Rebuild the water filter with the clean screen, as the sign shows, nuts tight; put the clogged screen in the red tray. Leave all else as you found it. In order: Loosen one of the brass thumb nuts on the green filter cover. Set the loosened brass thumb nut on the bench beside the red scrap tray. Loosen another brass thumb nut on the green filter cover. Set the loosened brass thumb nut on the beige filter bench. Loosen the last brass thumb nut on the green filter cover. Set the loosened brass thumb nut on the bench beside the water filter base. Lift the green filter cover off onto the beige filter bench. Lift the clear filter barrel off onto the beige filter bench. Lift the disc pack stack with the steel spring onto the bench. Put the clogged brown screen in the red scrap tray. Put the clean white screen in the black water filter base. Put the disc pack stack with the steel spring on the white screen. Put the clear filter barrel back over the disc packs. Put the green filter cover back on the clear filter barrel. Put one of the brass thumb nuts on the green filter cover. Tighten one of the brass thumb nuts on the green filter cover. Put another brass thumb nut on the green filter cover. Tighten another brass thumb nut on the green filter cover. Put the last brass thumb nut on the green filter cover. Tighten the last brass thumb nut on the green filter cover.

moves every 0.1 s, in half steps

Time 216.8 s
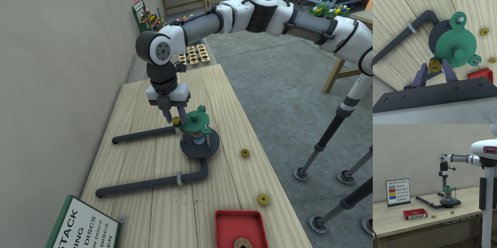C544 R473588349500600500596500470037e546536401

R498500500500478500500
R500500500500454500500e500500500
R502500500500424500500
R500500500500404500500
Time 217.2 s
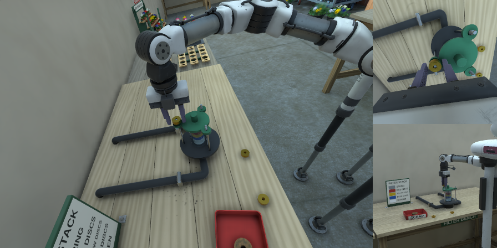C544 R473588349500600500599500513037e546537401

R500502500502394500500e494516501
R500500500502392500500
R500500500500392500500e496512502
R500500500500392500500
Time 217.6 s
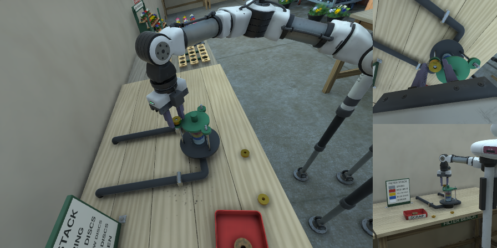C544 R473588349500600500560500580037e545541402

R500500500502392500500e496510500
R500500500502392500500
R500500500500392500500e496510500
R500500500500392500500
